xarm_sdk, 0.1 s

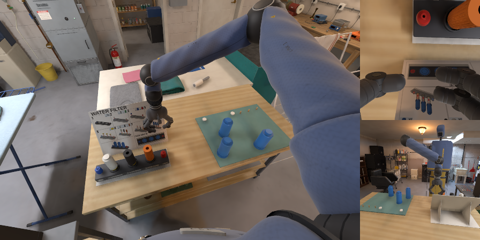R 707 16 180, 0 1 -100, -8 100 1, 39, tips 0 -31 159, 15 30 160, -15 30 160. Head -9 48. Camera 137 -17 879, 66 -11 -74, -16 -99 0
arm.set_servo_cartesian([706.6, 15.5, 180.0, 179.6, 0.2, -175.2])
arm.set_gripper_position(216)
arm.move_thumb(0.0, -31.3, 159.1)
arm.move_index(15.2, 29.9, 160.2)
arm.move_middle(-15.2, 30.2, 160.4)
head.move(-9.2, 47.8)

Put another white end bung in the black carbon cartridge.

arm.set_servo_cartesian([730.4, -34.1, 171.6, 179.8, 0.3, -175.3])
arm.move_thumb(0.0, -31.9, 159.0)
arm.move_index(15.2, 29.9, 160.1)
arm.move_middle(-15.2, 30.3, 160.3)
head.move(-9.1, 47.8)
